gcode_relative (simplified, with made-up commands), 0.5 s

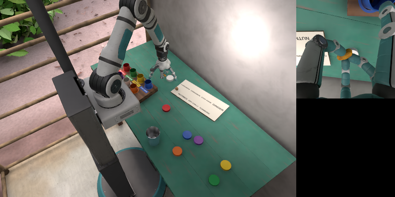R 497 205 115, 1 -1 -100, 68 74 0, 11, tips 0 -13 133, 91 -30 145, 8 11 132, -8 11 133, -90 -29 145. Base. Camera -66 -694 1123, 28 59 -76, 86 -51 -9

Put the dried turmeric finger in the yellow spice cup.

G91 G1 X-62.9 Y64.3 Z-0.4 A-0.1 B0.2 C17.3 S0.0
